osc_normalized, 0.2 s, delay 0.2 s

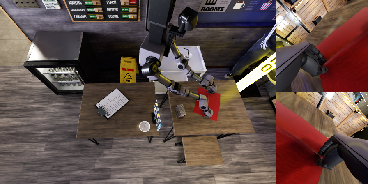R 696 -137 756, 0 0 -100, 100 3 0, 17, tips 14 26 125, 21 57 126, 5 59 125, -11 50 122, -30 57 109. L 684 134 756, 1 0 -100, -100 0 -1, 12, tips 15 -30 125, 21 -57 126, 5 -57 125, -11 -54 122, -31 -61 109. Base. Camera 214 -866 2200, -17 41 -90, 91 41 2

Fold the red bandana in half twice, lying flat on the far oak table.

[0.001, 0.001, 0.004, 0.000, 0.000, 0.000, 0.95, -0.004, -0.016, -0.001, -0.001, -0.013, 0.000, 0.000, -0.022, 0.001, 0.000, 0.000, 0.000, 0.004, -0.023, 0.000, 0.000, 0.000, 0.000, 0.000, 0.000, 0.000, 1.00, 0.000, 0.000, -0.001, 0.004, 0.016, -0.001, 0.000, 0.019, 0.001, 0.001, 0.010, 0.000, 0.003, 0.019, 0.001, 0.000, 0.000, 0.000]
